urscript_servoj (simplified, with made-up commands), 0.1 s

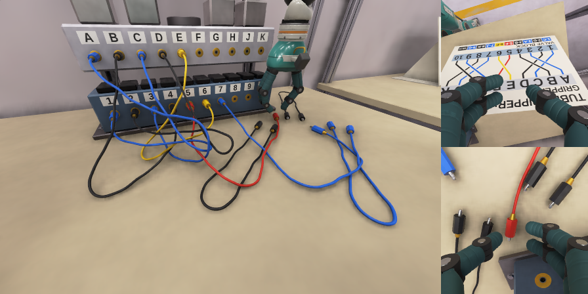R joints 93 66 -96 83 100 -69 -43, 531 -318 43, 2 -1 -100, 23 97 0, 27, tips 0 -23 145, 12 21 147, -12 22 146. L joints 88 118 -46 109 122 -115 -83, 264 454 362, -1 1 -100, 30 95 1, 27, tips 0 22 146, 12 -21 147, -12 -21 147. Torso joints 479. Base. Head -20 35. Camera 191 -30 199, 77 -28 -58, -34 -94 0
right: servoj([1.6180, 1.1502, -1.6710, 1.4476, 1.7538, -1.1986, -0.7469])
right: rq_move(201)
right: set_thumb([0.000, -0.023, 0.145])
right: set_index([0.012, 0.021, 0.147])
right: set_middle([-0.012, 0.022, 0.146])
left: servoj([1.5323, 2.0517, -0.8039, 1.9057, 2.1225, -2.0110, -1.4558])
left: rq_move(201)
left: set_thumb([0.000, 0.022, 0.146])
left: set_index([0.012, -0.021, 0.147])
left: set_middle([-0.012, -0.021, 0.147])
set_torso([0.479])
set_base([0.000, 0.000, 0.0000])
set_head([-0.3501, 0.6187])

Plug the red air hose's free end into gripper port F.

right: servoj([1.5948, 1.1448, -1.6952, 1.4528, 1.7390, -1.1568, -0.5857])
right: rq_move(214)
right: set_thumb([0.000, -0.019, 0.145])
right: set_index([0.012, 0.018, 0.146])
right: set_middle([-0.012, 0.019, 0.146])
left: servoj([1.5301, 2.0486, -0.8058, 1.9059, 2.1208, -2.0098, -1.4547])
left: set_index([0.012, -0.021, 0.146])
left: set_middle([-0.012, -0.022, 0.146])
set_base([0.000, 0.000, 0.0001])
